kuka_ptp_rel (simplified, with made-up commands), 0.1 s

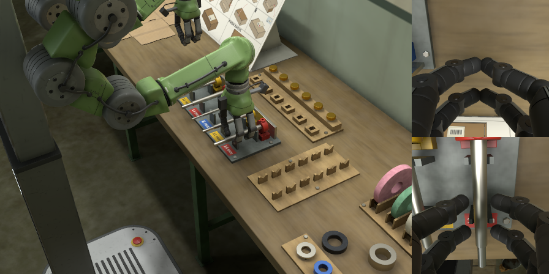R joints -1 -46 80 67 135 127 -134, 389 -195 56, -1 0 -100, 0 -100 0, 21, tips 18 -18 147, 18 18 146, -18 18 147, -18 -18 147. L joints 8 -10 49 77 112 158 14, 474 250 99, 0 -1 -100, -1 100 -1, 0, tips 18 6 146, 18 -6 146, -18 -6 146, -18 6 146. Torso joints 784. Base. Camera -182 -1154 1001, 34 68 -65, 88 -48 -4

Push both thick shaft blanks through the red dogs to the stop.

R: PTP_REL {A1 -0.01, A2 -0.39, A3 1.09, A4 0.41, A5 -1.25, A6 1.90, A7 -1.23}
R: GRIP(20.9)
L: PTP_REL {A1 0.00, A2 0.13, A3 -0.43, A4 0.15, A5 0.38, A6 -0.43, A7 0.38}
L: GRIP(0.4)
